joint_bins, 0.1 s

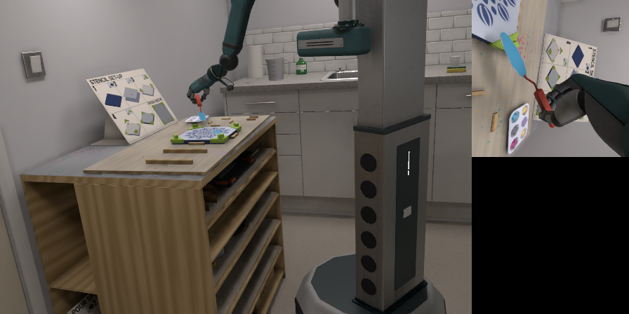R joints -26 62 97 -35 -59, 660 267 976, 67 -25 -70, 35 94 0, 13, tips 16 32 125, 23 61 125, 6 59 125. Torso joints 842. Base. Camera -869 1216 1227, 77 -57 -28, -61 -79 -9

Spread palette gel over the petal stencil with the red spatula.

131 134 115 128 121 0 128 128 128 128 128 128 128 128 128 128 128 128 128
